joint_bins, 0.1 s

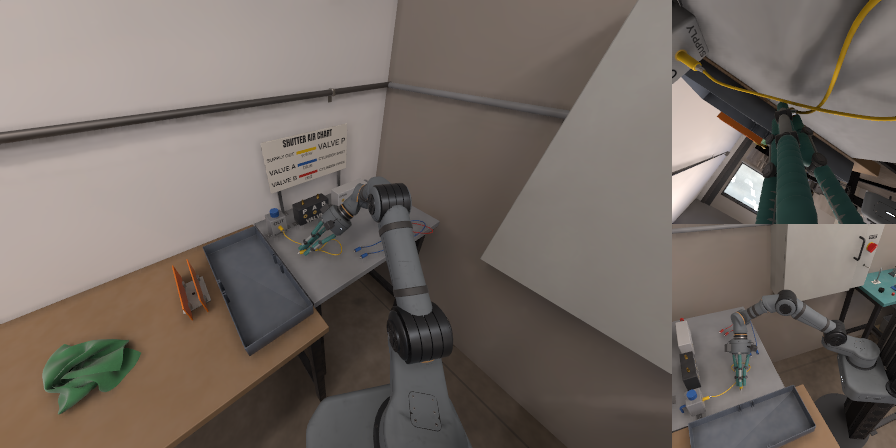R joints 19 -18 50 77 27 86 -58, 630 170 42, -10 75 -65, 8 -65 -76, 16. Torso joints 672. Head -10 40. Camera 25 154 657, 76 -13 -64, -17 -99 0

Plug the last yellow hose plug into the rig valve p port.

129 127 114 157 157 102 130 0 128 128 128
